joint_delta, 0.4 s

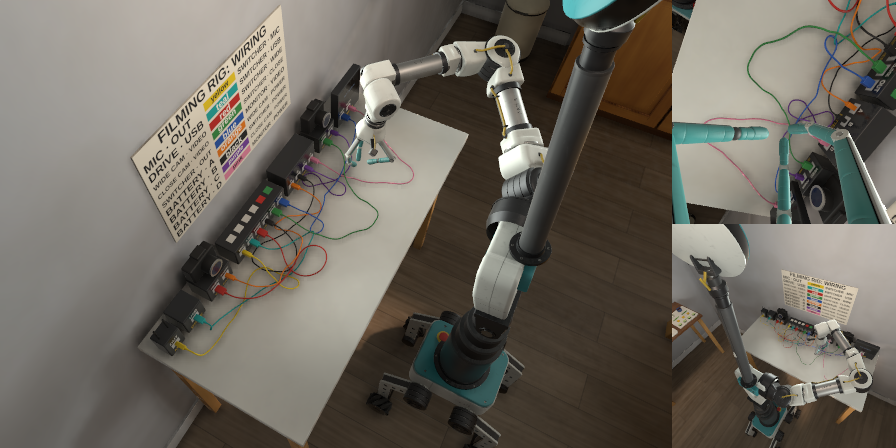R joints 126 56 -109 107 -82 83 -131, 545 -217 151, 19 0 -98, 98 0 19, 24, tips 0 -29 167, 11 7 200, -11 7 199. Torso joints 246. Base. Camera 139 686 1367, 25 -47 -85, -88 -48 0

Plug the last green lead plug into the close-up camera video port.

R502493506506513510511499t500500500i500500500m501499500 B500500500
